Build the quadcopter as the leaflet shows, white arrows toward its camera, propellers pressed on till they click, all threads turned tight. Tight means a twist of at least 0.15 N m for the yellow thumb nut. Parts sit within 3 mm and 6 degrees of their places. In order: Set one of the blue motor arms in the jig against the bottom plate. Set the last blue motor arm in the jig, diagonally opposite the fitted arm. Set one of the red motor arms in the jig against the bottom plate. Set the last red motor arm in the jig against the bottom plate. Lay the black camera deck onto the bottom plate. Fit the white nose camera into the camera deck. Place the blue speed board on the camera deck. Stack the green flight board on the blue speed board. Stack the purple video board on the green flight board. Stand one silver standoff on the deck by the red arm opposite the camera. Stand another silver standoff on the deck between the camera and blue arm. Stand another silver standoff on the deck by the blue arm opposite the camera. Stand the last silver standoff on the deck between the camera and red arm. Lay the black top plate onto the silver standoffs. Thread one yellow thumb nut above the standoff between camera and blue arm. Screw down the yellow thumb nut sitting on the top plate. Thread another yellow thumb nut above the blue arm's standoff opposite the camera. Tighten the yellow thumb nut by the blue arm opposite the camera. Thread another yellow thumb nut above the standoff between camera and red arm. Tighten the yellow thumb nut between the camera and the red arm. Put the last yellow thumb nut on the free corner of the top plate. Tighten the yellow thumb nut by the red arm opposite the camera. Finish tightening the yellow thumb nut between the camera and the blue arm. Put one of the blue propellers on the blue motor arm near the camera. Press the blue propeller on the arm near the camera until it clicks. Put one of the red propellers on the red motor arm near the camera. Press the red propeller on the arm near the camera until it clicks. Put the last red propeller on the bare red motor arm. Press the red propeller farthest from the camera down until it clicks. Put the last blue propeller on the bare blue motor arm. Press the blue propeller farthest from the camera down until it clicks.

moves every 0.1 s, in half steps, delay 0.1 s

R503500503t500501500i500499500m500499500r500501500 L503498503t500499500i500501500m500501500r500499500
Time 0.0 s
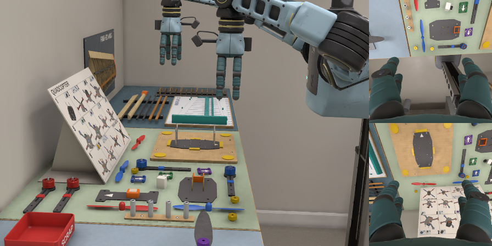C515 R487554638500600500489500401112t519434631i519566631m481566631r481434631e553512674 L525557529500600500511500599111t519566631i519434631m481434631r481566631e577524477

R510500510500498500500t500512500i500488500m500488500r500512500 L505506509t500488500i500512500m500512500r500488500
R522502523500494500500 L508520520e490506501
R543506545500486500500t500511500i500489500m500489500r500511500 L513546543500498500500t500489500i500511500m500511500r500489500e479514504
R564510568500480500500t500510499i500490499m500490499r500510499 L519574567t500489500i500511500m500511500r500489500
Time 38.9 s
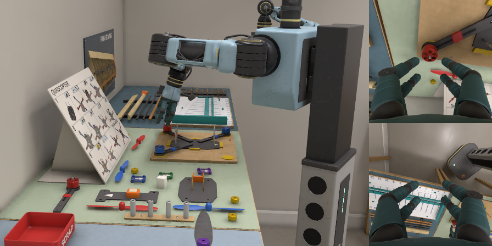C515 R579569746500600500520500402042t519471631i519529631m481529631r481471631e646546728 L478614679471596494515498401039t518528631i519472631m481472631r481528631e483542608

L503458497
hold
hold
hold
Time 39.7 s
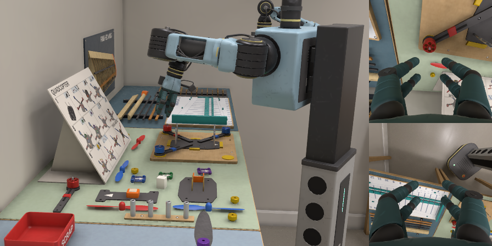C515 R579569746500600500520500402042t519471631i519529631m481529631r481471631e645546728 L478607678471595494515498401039t518528631i519472631m481472631r481528631e482540606

B506537504
B506541505
B505534504
L503498500 B502518502
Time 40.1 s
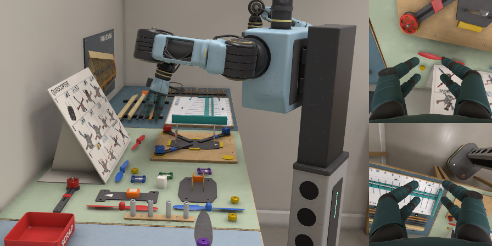C515 R564568732500600501521501402042t519471631i519529631m481529631r481471631e633546717 L465608663472596494516499401039t518528631i519472631m481472631r481528631e471540593

hold
hold
hold
hold
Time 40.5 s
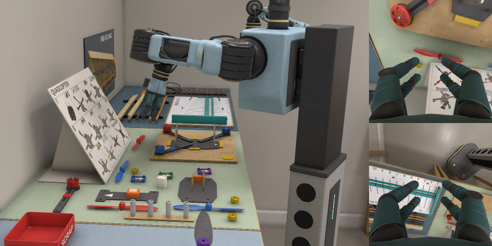C515 R567569734499600500521500402042t519471631i519529631m481529631r481471631e633546716 L467607665471595493516498401039t518528631i519472631m481472631r481528631e471540593

hold
hold
hold
hold
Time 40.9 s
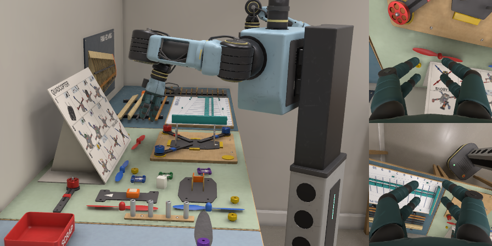C515 R565568732500600500521500402042t519471631i519529631m481529631r481471631e633546716 L465607663471596494516499401039t518528631i519472631m481472631r481528631e471540592

hold
hold
hold
hold
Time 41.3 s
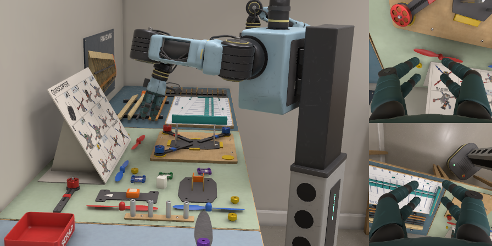C515 R565569733500600500521500402042t519471631i519529631m481529631r481471631e633546716 L466607664471596494516498401039t518528631i519472631m481472631r481528631e471540592

L500480497
L501460499
L501444499
L502444496
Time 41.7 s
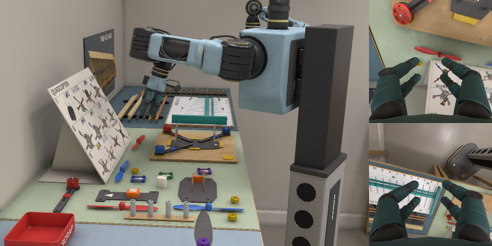C515 R565569733500600500521500402042t519471631i519529631m481529631r481471631e633546716 L466602664471596494516498401039t518528631i519472631m481472631r481528631e471538592

L502458496
hold
hold
hold
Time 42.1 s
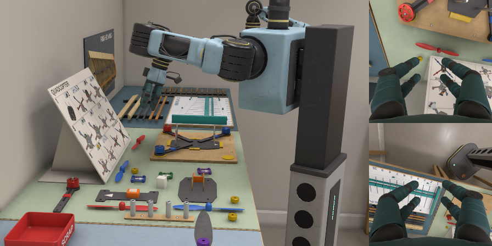C515 R565569733500600500521500402042t519471631i519529631m481529631r481471631e633546716 L466597664471596494516498401039t518528631i519472631m481472631r481528631e471535591

L500498497
hold
L498498486500492500500t500498499i500504499m500504499r500496499
L495496466499476501500t500494499i500510498m500509498r500491498
L493492438497452500500t500498500i500503500m500503500r500497500
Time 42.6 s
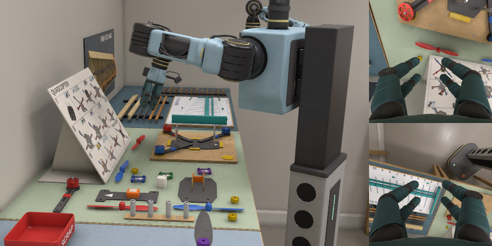C515 R565569733500600500521500402042t519471631i519529631m481529631r481471631e633546716 L465597662471595492520498402035t518526630i519475630m481475630r481525630e471535591

L491488409496430501500t500501501i500498501m500498501r500502501
L488484382493408501500i500495501
L483482359492390500500
L481480342490378498500
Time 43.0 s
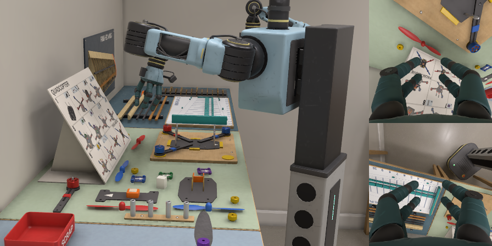C515 R565569733500600500521500402042t519471631i519529631m481529631r481471631e633546716 L463595645478595478562496422036t518527631i519474631m481474631r481526631e467534581

L478478334489372497500e479478388
L478478331490368495500e487476372
L480476330492366494500
L481478331492366491500
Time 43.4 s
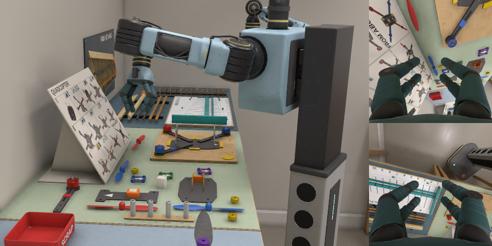C515 R565569733500600500521500402042t519471631i519529631m481529631r481471631e633546716 L460592617502594466598492484037t518527631i519473631m481473631r481527631e463531560

L481478328493368490500
L480478327495368489500
L480478327496368490500
L481480325499368490500
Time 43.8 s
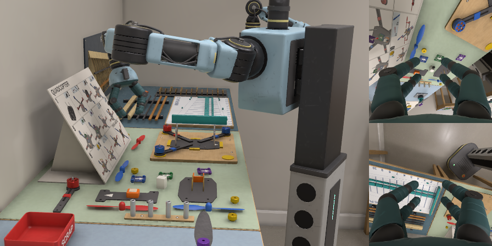C515 R565569732500600500521500402042t519471631i519529631m481529631r481471631e633546716 L457588590530593477582487556037t518527631i519473631m481473631r481527631e469535531

L483480327502368490500
L484480325502370490500
L485480324503370492500
L477482327504372493500
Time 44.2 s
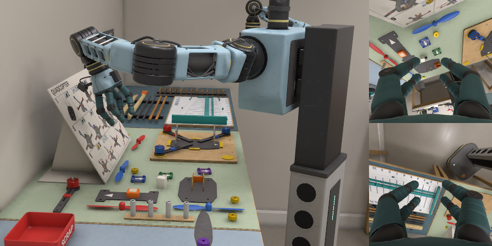C515 R565568732500600500521500402042t519471631i519529631m481529631r481471631e633546716 L454585562542591508520482596037t518527631i519473631m481473631r481527631e487543506

L463488332506372495500e611550431
L432502358504390496500e559530466
L393520398503420497500
L363536442501454499500
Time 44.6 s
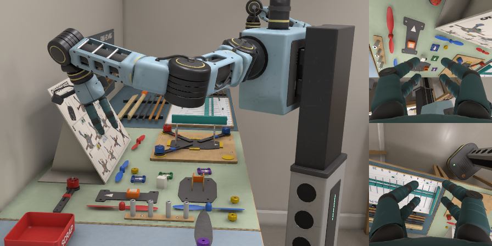C515 R565568732500600500521500402042t519471631i519529631m481529631r481471631e632546716 L444584539530588535458479588037t518527631i519473631m481473631r481527631e499548498

L349546477
L369548495
L408546502
L449534501
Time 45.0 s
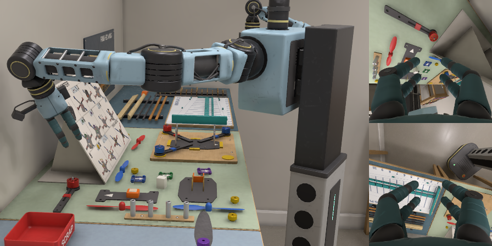C515 R564569732500600500521500402042t519471631i519529631m481529631r481471631e632546716 L421592536528588539450479584037t518527631i519473631m481473631r481527631e483543510

L479520498
hold
hold
hold
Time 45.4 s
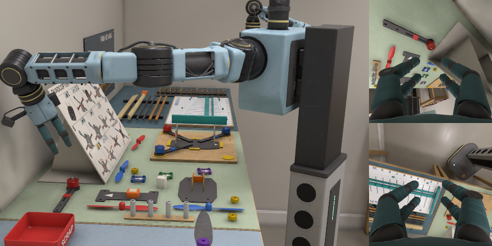C515 R565568732500600500521500402042t519471631i519529631m481529631r481471631e633546716 L419594536527588538450479584037t518527631i519473631m481473631r481527631e480543513

hold
hold
hold
L504498502
hold
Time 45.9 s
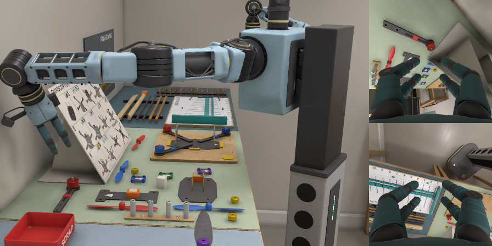C515 R565568732500600500521500402042t519471631i519529631m481529631r481471631e632546716 L418594536527589538450479584037t518527631i519473631m481473631r481527631e480543513

L504498502
hold
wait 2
L507514507
L511530514
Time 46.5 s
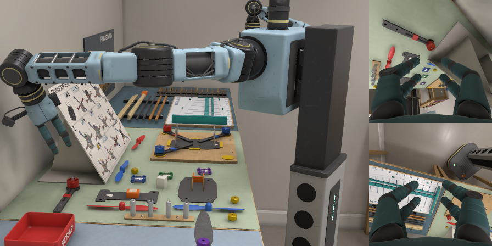C515 R565568732500600500521500402042t519471631i519529631m481529631r481471631e632546716 L419594536527589538450479584037t518527631i519473631m481473631r481527631e481543512

L519552523500498500500
L523566528
L526574530
L526574533500500500500
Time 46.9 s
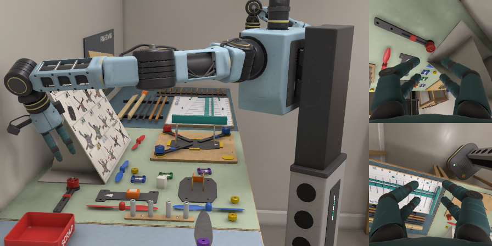C515 R565568732500600500521500402042t519471631i519529631m481529631r481471631e632546716 L421603540527589538450479584037t518527631i519473631m481473631r481527631e482545511

L523566530
L520554525
L514536515
hold
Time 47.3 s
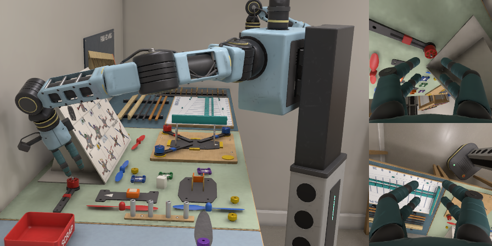C515 R565568732500600500521500402042t519471631i519529631m481529631r481471631e632546716 L425614545527589537450480584037t518527631i519473631m481473631r481527631e483546510

hold
hold
hold
L503502500500506500500
L504508504500510500500
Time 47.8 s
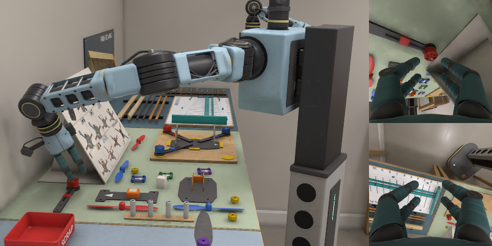C515 R565568732500600500521500402042t519471631i519529631m481529631r481471631e632546716 L425616545527589538450479584037t518527631i519473631m481473631r481527631e483546510

L507518507500510500500
L510524510
L512530510
L514532512
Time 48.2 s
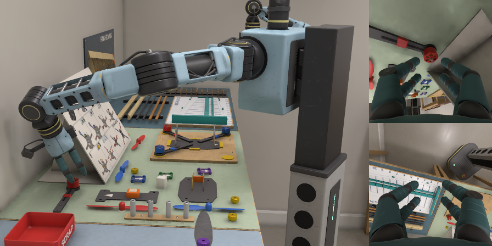C515 R565568732500600500521500402042t519471631i519529631m481529631r481471631e632546716 L426619547529589536454480586037t518527631i519473631m481473631r481527631e482547511

L512528510e494500503
L510524510e496496504
L505514506
hold
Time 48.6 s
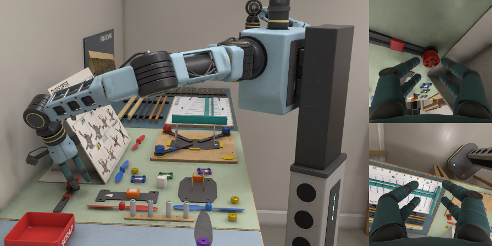C515 R565568732500600500521500402042t519471631i519529631m481529631r481471631e633546716 L428624549529589536454479586037t518527631i519473631m481473631r481527631e481547512

hold
hold
Lt500495500i500506500m500505500r500495500
Li500510500
Lt500495500i500505500m500505500r500495500
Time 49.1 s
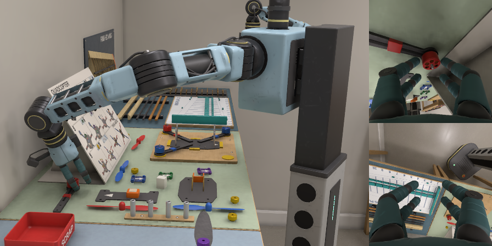C515 R565568732500600500521500402042t519471631i519529631m481529631r481471631e633546716 L428624549529589536454480586033t518525631i519475631m481475631r481525631e481547512

Lt500499500i500501500m500505500r500495500
Li500499500m500505500r500495500
Lt500495499i500508498m500506499r500494499
Lt500489497i500518494m500513495r500487495
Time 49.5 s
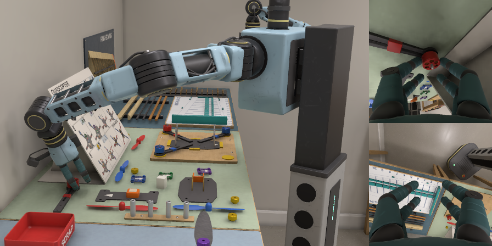C515 R565568732500600500521500402042t519471631i519529631m481529631r481471631e633546716 L428624549529589536454480586031t518523631i519476632m481481631r481519631e481547512

Lt500484494i500526490m500520491r500480491
Lt500483494i500526489m500519491r500481491
Lt500482494i500527489m500514494r500486494
Lm500509496r500491496
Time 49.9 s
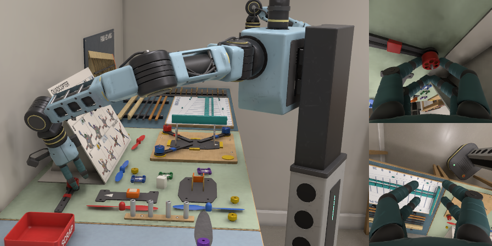C515 R565568732500600500521500402042t519471631i519529631m481529631r481471631e633546716 L428624549529589536454480586026t518521631i519479631m481494626r481506626e481547512

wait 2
L503498500
L503494500
L500488497
L496478493
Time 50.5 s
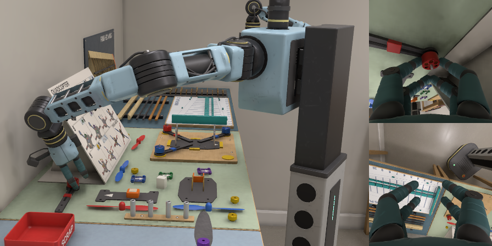C515 R565568732500600500521500402042t519471631i519529631m481529631r481471631e633546716 L428624549529589536454480587026t518521631i519478631m481494626r481506626e481547512

L492466486
L488452481
L481434474
L477418467
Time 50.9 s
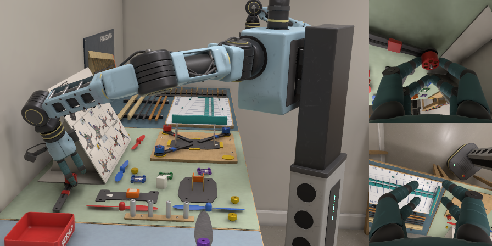C515 R565568732500600500521500402042t519471631i519529631m481529631r481471631e633546716 L426618546529589536454479586026t518520631i519478631m481494626r481506626e482546511

L471404461
L470398459
L471402461
L476414465
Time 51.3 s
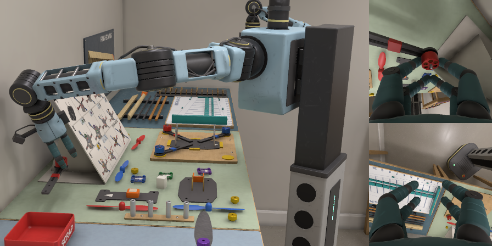C515 R565568732500600500521500402042t519471631i519529631m481529631r481471631e633546716 L421603540528589537454479586026t518520631i519478631m481494626r481506626e481543512

L484440477
hold
hold
hold
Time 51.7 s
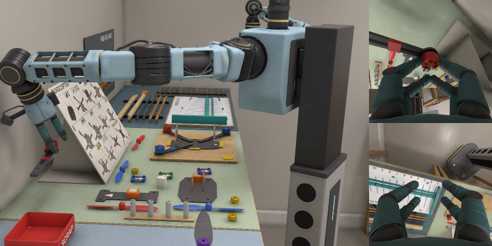C515 R565568732500600500521500402042t519471631i519529631m481529631r481471631e633546716 L418593536529589537454479586026t518520631i519478631m481494626r481506626e479542514

hold
L513488505
L525480512
L552480528t500485494i500529487
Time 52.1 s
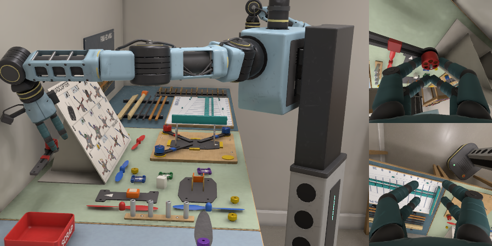C515 R565568732500600500521500402042t519471631i519529631m481529631r481471631e633546716 L419592537529589536454479586026t518520631i519478631m481494626r481506626e480542513

L574488540
L572504539
L554514529
L529516516
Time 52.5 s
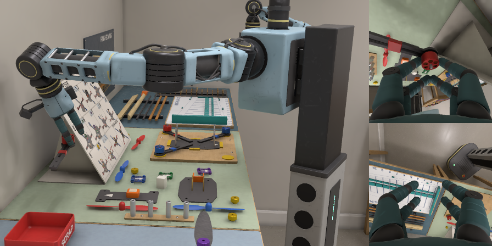C515 R565568732500600500521500402042t519471631i519529631m481529631r481471631e633546716 L430592543528589536454480587026t518520630i519478631m481494626r481506626e488544505

L513510507
hold
hold
hold
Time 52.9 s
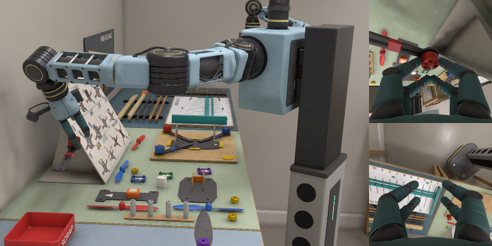C515 R565568732500600500521500402042t519471631i519529631m481529631r481471631e633546716 L431593544529589536454479586026t518520630i519478631m481494626r481506626e489545504

B499499501
B494494507
B484485519
B474474533
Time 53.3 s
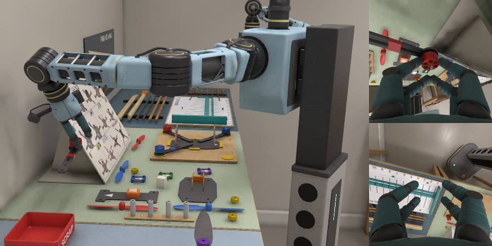C515 R564568732500600500524500403042t519471631i519529631m481529631r481471631e634546718 L435594541529588537452480585026t518520630i519478631m481494626r481506626e496545503

B465465544
B460459550
B459458551
B462461548
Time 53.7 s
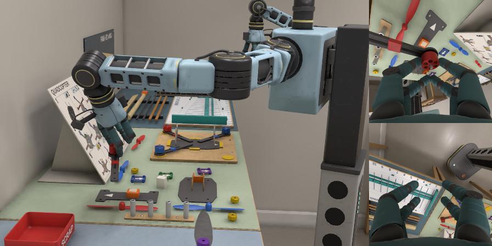C515 R570568735499600500537501407042t519471631i519529631m481529631r481471631e639546730 L469593528522589541441479578026t518520630i519478631m481494626r481506626e532545498

B469467540
B478477529
B488488516
hold
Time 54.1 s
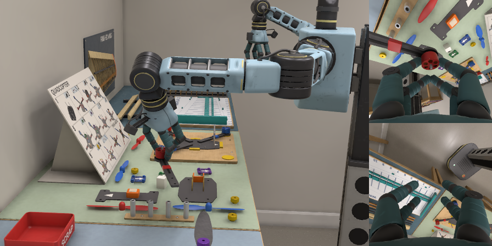C515 R572569739499600500545500411042t519471631i519529631m481529631r481471631e641546739 L491593522518589542434479572026t518520630i519478631m481494626r481506626e556545498

hold
hold
hold
hold
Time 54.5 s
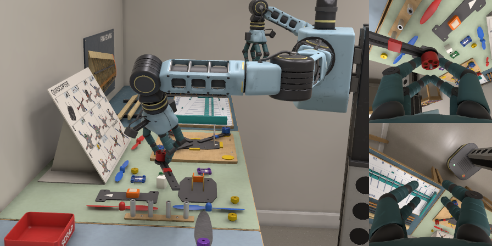C515 R570568737500600500545500411042t519471631i519529631m481529631r481471631e640546739 L489594521519588543434480572026t518520630i519478631m481494626r481506626e555545498

hold
hold
hold
L501500501500502500500
